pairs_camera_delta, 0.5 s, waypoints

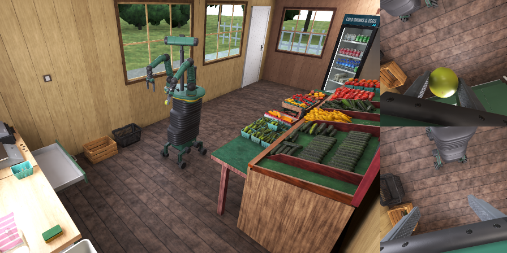R -484 -458 2695, -1 87 49, 72 35 -60, 110. L -258 -272 2498, -32 89 31, 22 39 -90, 61. Base. Camera 2095, 1 -87 -49

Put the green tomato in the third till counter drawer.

R: position x=-1 y=+0 z=+0 rotation rx=+0.0 ry=+0.0 rz=-0.1 | L: position x=-1 y=+0 z=+0 grip=-1 | base forward=+112 left=-30 turn_left=-0.2
